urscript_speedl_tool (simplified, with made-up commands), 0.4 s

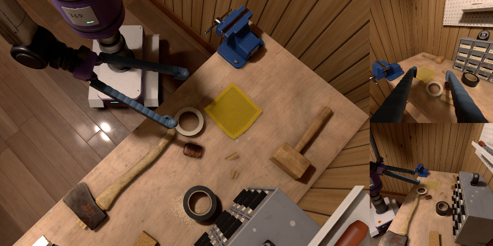R -30 759 268, 87 46 -18, -23 6 -97, 138. Camera 942, -1 97 24, 100 1 0

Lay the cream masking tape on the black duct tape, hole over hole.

speedl(in_tool([-0.116, 0.050, 0.071, -0.21, -0.25, -0.01]), a=5)
rq_move(69)
